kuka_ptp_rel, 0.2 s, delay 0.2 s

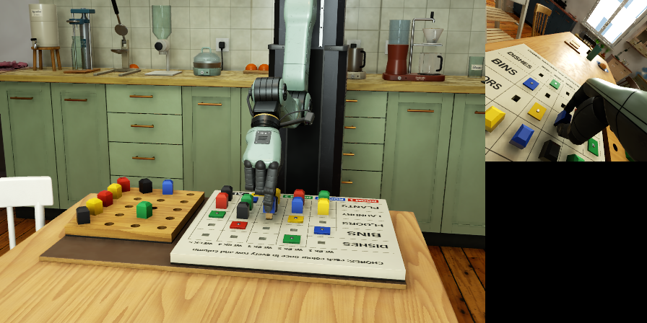R joints 1 7 104 4 -73 -4, 624 21 74, 3 1 -100, 100 6 3, 9, tips 19 37 148, 21 75 150, 9 53 76, -13 51 68. Torso joints 648. Camera 1775 248 463, -94 -23 -25, -24 97 1

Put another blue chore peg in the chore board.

PTP_REL {A1 0.08, A2 -0.15, A3 -0.43, A4 0.08, A5 0.58, A6 -0.12}
GRIP(0.0)
SET_thumb({thumb_x 1.8, thumb_y 0.5, thumb_z 0.7})
SET_middle({middle_x 0.0, middle_y 1.5, middle_z -1.3})
SET_ring({ring_x 0.0, ring_y 1.4, ring_z -1.3})
